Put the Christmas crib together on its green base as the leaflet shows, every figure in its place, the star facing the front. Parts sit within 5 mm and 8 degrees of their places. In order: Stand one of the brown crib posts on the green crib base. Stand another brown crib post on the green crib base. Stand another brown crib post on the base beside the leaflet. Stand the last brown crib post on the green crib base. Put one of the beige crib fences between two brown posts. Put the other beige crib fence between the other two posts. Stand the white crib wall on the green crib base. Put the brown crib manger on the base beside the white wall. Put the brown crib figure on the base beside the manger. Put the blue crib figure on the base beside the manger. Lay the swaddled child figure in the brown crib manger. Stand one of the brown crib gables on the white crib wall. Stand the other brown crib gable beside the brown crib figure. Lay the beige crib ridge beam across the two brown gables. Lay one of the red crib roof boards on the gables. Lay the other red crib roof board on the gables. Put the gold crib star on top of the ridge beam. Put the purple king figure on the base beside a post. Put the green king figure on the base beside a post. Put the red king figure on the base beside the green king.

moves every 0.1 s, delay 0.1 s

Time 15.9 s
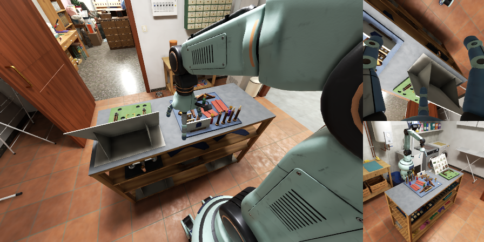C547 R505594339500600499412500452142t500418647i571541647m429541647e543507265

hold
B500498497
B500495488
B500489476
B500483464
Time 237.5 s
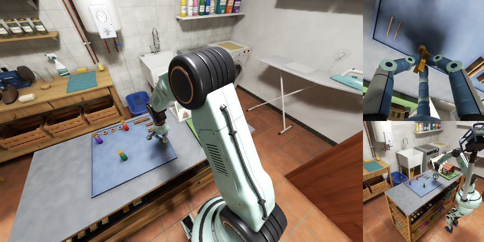C547 R474652357501600499454501589012t500483647i511507647m489507647e512529308

R500499500m508493495
R500492500t500509496i496494497m504492496
R500485500i497494498m503492497
R500481500
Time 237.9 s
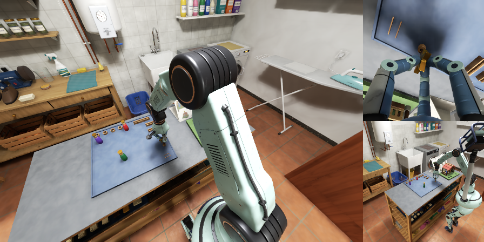C547 R474651357501600499454501589007t500485647i509507645m494507645e512529307

R500480500
R500488500
R500496500t500510496i498494498m502491497
hold
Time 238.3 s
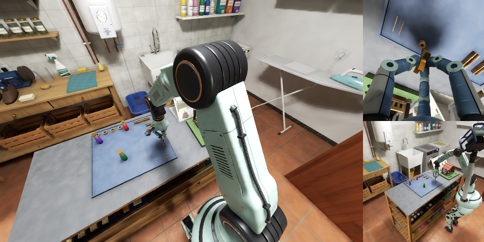C547 R474643357501600500454501589007t500485647i508506645m493506645e514526304

Rt500510496i494495497m507494496
R500497500
R501485501
R504471503
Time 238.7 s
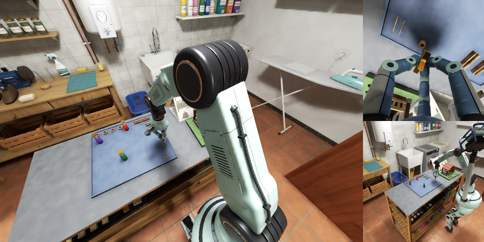C547 R474642357501600499454501589006t500485647i507506645m494506645e515526304

R519464511
R535465521499501500500
R546471527
R551474530498501499500
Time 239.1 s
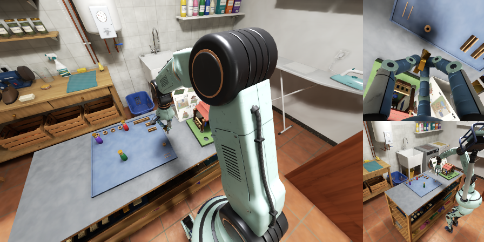C547 R482629362501600499455501589006t500485647i507506645m494506645e521521301

R552477530
R552477531499501499500
R552477531499501499500
R552477532499501499500
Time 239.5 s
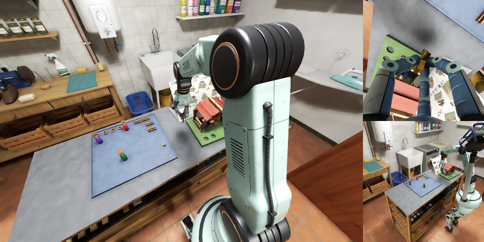C547 R508617377501600496456504590006t500485647i507506645m494506645e530520302

R551477531499501499500
R551477531499501498500
R551477530499501498500
R551478530499501499500
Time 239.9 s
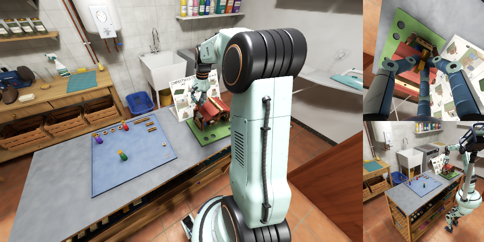C547 R530606390501600494458506590006t500485647i507506645m494506645e537522309

R552478530499501499500
R547481528499501499500
R534495521
R520509512
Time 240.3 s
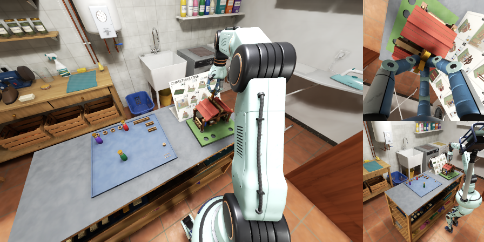C547 R551598403501600493459507591006t500485647i507506645m494506645e545530319

R508509505500500499500
R502503502
hold
hold
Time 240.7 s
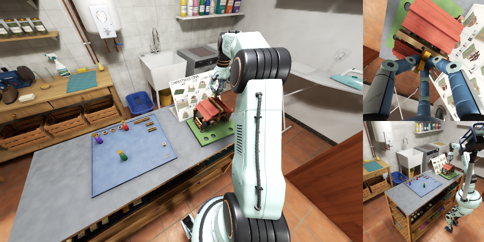C547 R555600405502600492459508591006t500485647i507506645m494506645e548533323

hold
R500502499500501500500
R500505499499502499500
R500506499
R500506500
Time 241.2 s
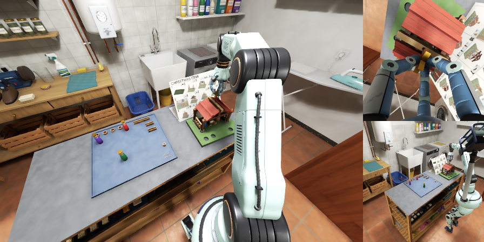C547 R555602405503600491461509591006t500485647i507506645m494506645e547533323

R500505500
R500505500
R500506500
R500506500
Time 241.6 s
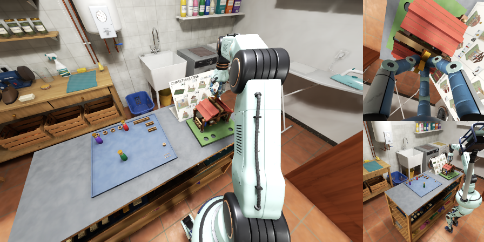C547 R555604404503600491461509591006t500485647i507506645m494506645e547533324

R500505500
R500505500
R500506500
R500506500
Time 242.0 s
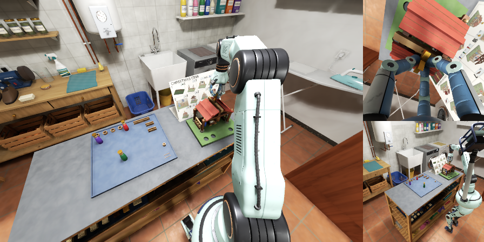C547 R555607404503600491461509591006t500485647i507506645m494506645e547534324

R500506500
R500505500
R500503500
hold
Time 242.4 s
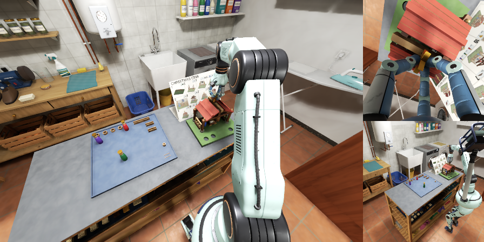C547 R555609404503600491461509591006t500485647i507506645m494506645e547534324

hold
Rt500506497i497497497m504496497
Rt500501499i499499499m501499499
Rt500498500i501501500m499501500
Rt500497500i503502500m497502500
Rt500494500i506503501m492504501
Rt500490499i511505501m486506501
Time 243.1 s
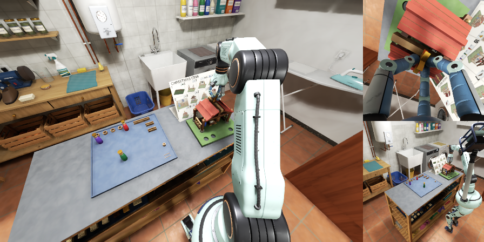C547 R555609404503600491461509591010t500482648i509508645m493508645e547534324

Rt500494499m488504501
Ri507502501
Rt500501500
Rm499500500
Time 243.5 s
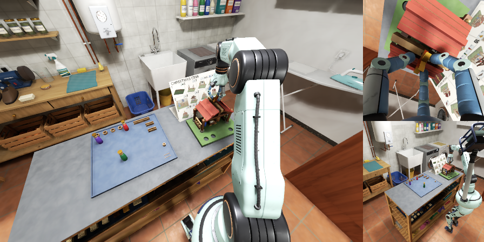C547 R555609404503600491461509591031t500475647i519512646m480512646e547534324

R500496500
R500484500
R495473499
R482468495501500501500
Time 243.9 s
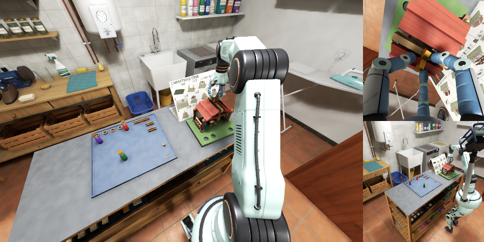C547 R555608404503600491461509591032t500476647i520512646m479512646e547534324

R466472491502500502500
R452490488502500504500
R443507486502500504500
R441514486502500504500
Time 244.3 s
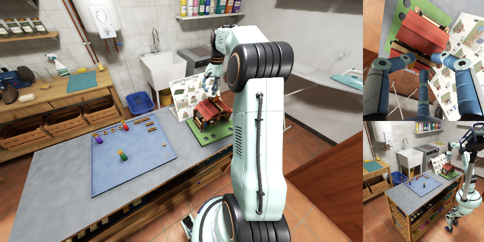C547 R544596402501600494460506592032t500476647i520512646m479512646e542529318

R441514486503499505500
R441514486503499505500
R441513485503500504500
R441514486503500504500
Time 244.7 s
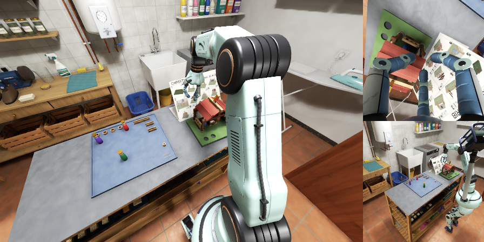C547 R515602395494600498459499591032t500476647i520512646m479512646e534525312

R440514486503499505500
R441514486503499505500
R442514486503500505500
R440514485503500505500
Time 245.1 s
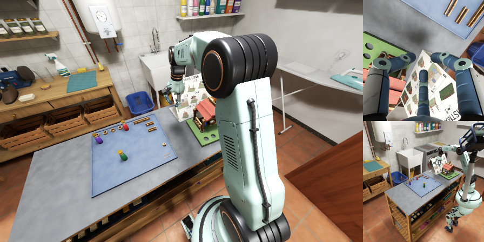C547 R489609389489599503459493591032t500476647i520512646m479512646e526524309

R440514486503499505500
R440514486503499505500
R441514486503500505500
R441514486503500505500
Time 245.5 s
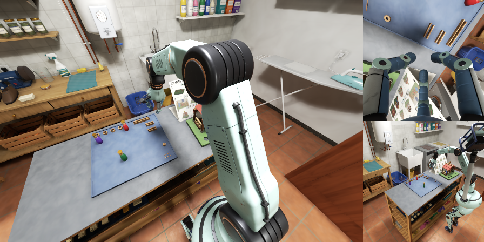C547 R463615382483598507459487590032t500476647i520512646m479512646e517527308

R440515486503499504500
R439514486503499504500
R440514486503499505500
R440515486503499505500
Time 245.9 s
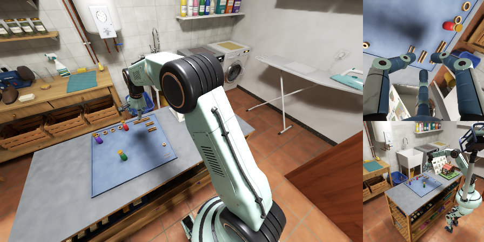C547 R440620377478597510460481590032t500476647i520512646m479512646e506533308

R440515486504500505500
R440515486504500505500
R440514487503499505500
R441514487503499505500
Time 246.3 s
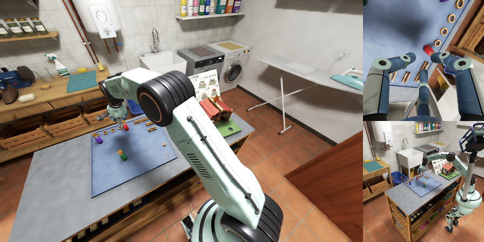C547 R410627369471595515461474588032t500476647i520512646m479512646e492543308

R442515487504500505500
R442515487504500504500
R446513488503499504500
R457511491503499504500
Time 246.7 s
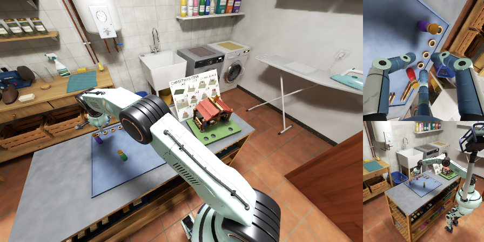C547 R384633363466592519462468587032t500476647i520512646m479512646e478559306

R471508495
R486504498501500502500
hold
R500499501
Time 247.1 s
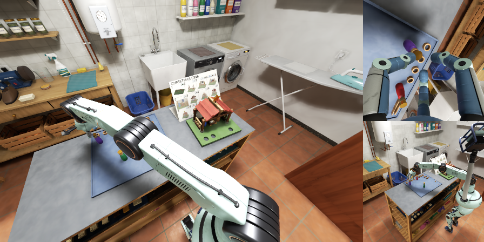C547 R371637360463590521462465586032t500476647i520512646m479512646e470575304

hold
R500504501
R500517502
R500528502501500500500
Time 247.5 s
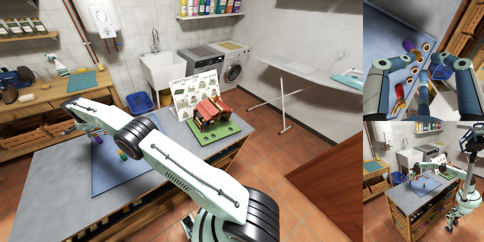C547 R370637360462590521463464585032t500476647i520512646m479512646e470575304

R500531501
R500525500
R500514500
hold
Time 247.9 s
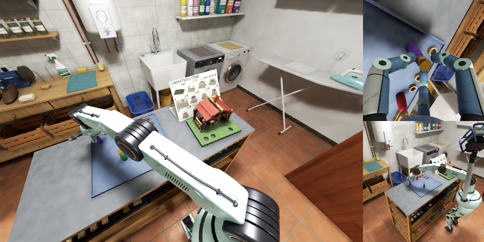C547 R370649361462590522462463585032t500476647i520512646m479512646e469579305

hold
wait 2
Rt500509500i496498500m507496500
Rt500510500m509495500
Rt500506500i496498500m504497500
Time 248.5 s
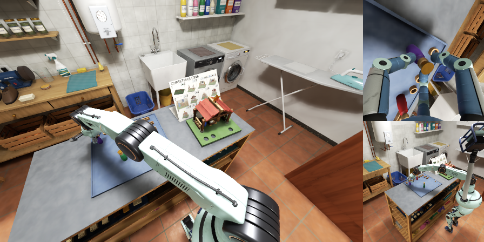C547 R370650361462590522463463585029t500478647i520511647m481512646e469579305

Rt500504500i496497500m504497500
Rt500502499i499499499m501499499
Rt500505497i496497497m506497497
Rt500508496i491495495m510494495
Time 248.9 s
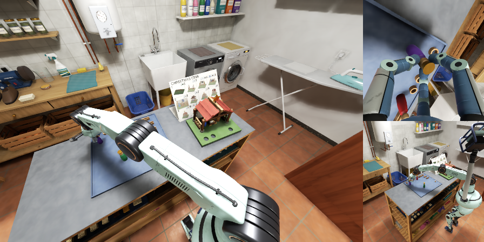C547 R370650361462590522463463585019t500484647i517510647m485509647e469579305

Rm510494495
R500498500
R500491500
R500484500
